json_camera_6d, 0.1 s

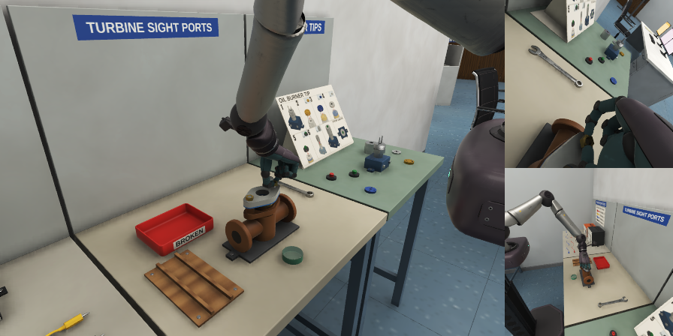R 60 47 809, 1 92 40, 68 -30 67, 4, tips 17 33 106, 24 59 109, 7 44 65, -10 40 59, -21 41 53. Base. Camera 505, -1 -92 -40
{"arm": {"position": [0.060, 0.047, 0.809], "rotation": [-0.732, -0.268, 0.626, 0.681, -0.301, 0.667], "gripper": 0.004, "thumb": [0.017, 0.033, 0.106], "index": [0.024, 0.059, 0.109], "middle": [0.007, 0.044, 0.065], "ring": [-0.010, 0.040, 0.059], "little": [-0.021, 0.041, 0.053]}, "base": [0.000, 0.000, 0.000]}

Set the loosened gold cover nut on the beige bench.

{"arm": {"position": [0.059, 0.046, 0.813], "rotation": [-0.989, -0.049, 0.139, 0.147, -0.398, 0.906], "gripper": 0.000, "thumb": [0.019, 0.039, 0.102], "index": [0.021, 0.046, 0.101], "middle": [0.007, 0.044, 0.064], "ring": [-0.010, 0.041, 0.058], "little": [-0.021, 0.041, 0.052]}, "base": [0.000, 0.000, 0.000]}
